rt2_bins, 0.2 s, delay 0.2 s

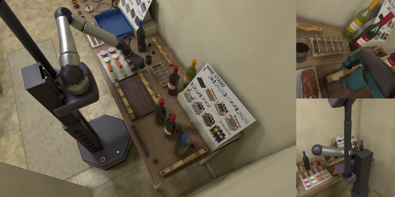R 488 108 136, 1 0 -100, 71 -71 1, 17, tips 15 28 124, 24 60 126, 6 60 126, -10 43 56, -22 42 51. Base. Camera 165 -731 1255, 20 44 -87, 89 -45 -2

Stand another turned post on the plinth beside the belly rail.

0 128 128 124 128 128 128 251 128 128 128 128 128 128 128 128 128 128 128 128 128 128 128 128 128 128
